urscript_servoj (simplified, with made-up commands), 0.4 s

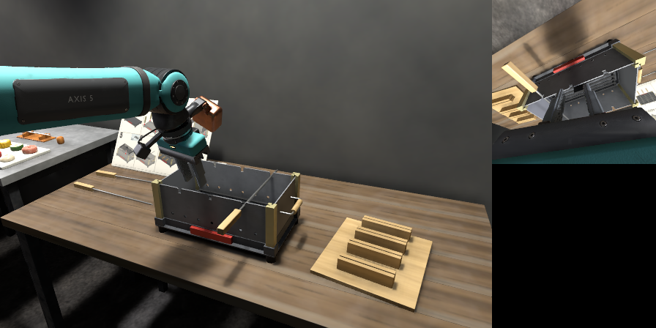R joints -11 -14 112 -1 64 7, 574 97 203, 30 5 -95, -8 100 2, 35. Base. Camera 117 -477 546, 68 62 -39, 66 -75 -2
servoj([-0.1911, -0.2394, 1.9495, -0.0112, 1.1174, 0.1144])
rq_move(174)
set_base([0.000, 0.000, 0.0000])

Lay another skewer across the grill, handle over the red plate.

servoj([-0.4501, -0.1774, 1.8777, -0.1655, 1.1800, 0.6632])
